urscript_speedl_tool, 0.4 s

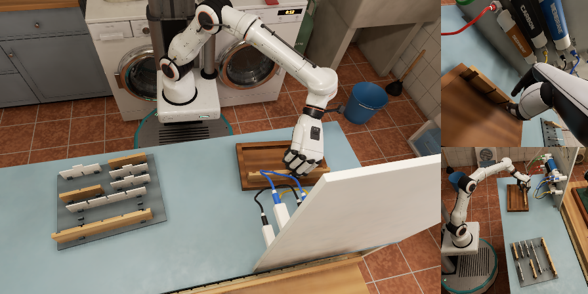R 283 837 469, -33 94 -12, 6 -10 -99, 9, tips 21 45 176, 22 88 178, 9 62 105, -14 57 94, -30 56 85. Camera 1733, 4 84 55, 100 -5 0

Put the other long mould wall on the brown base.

speedl(in_tool([-0.181, 0.004, -0.009, -0.03, -0.18, -0.08]), a=5)
rq_move(239)
set_thumb([0.000, 0.000, 0.000])
set_index([0.000, 0.000, 0.000])
set_middle([0.000, 0.000, 0.000])
set_ring([0.000, 0.000, 0.000])
set_little([0.000, 0.000, 0.000])
